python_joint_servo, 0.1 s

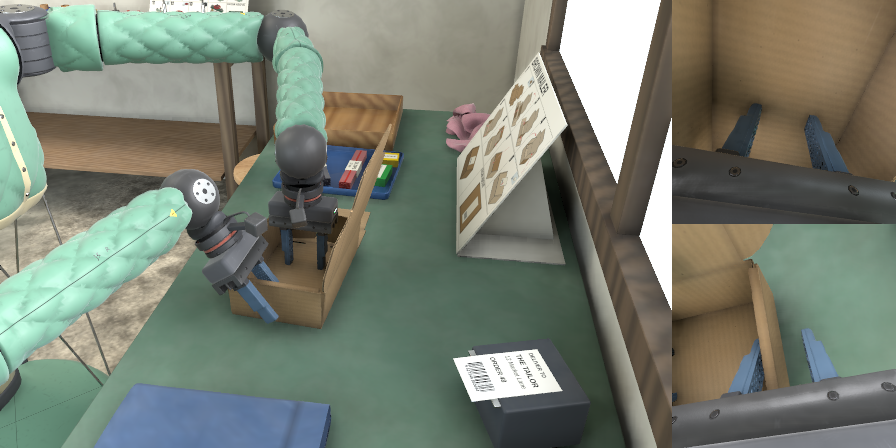R joints 71 46 -79 122 43 -84 75, 754 -132 39, 58 1 -82, 0 -100 -1, 39. L joints 88 31 -96 103 86 -83 -18, 752 36 15, 0 0 -100, -100 1 0, 49. Torso joints 541. Base. Camera 1055 -878 650, -22 83 -51, 97 25 -1
right.servo_j([1.242, 0.811, -1.385, 2.134, 0.749, -1.458, 1.317])
right.gripper.move(0.039)
left.servo_j([1.538, 0.546, -1.678, 1.801, 1.501, -1.456, -0.319])
left.gripper.move(0.049)
torso.move(0.541)
base.move(0.000, 0.000, 0.000)

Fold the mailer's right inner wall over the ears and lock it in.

right.servo_j([1.246, 0.816, -1.385, 2.134, 0.753, -1.468, 1.311])
right.gripper.move(0.037)
left.servo_j([1.525, 0.544, -1.688, 1.796, 1.490, -1.446, -0.320])
torso.move(0.540)
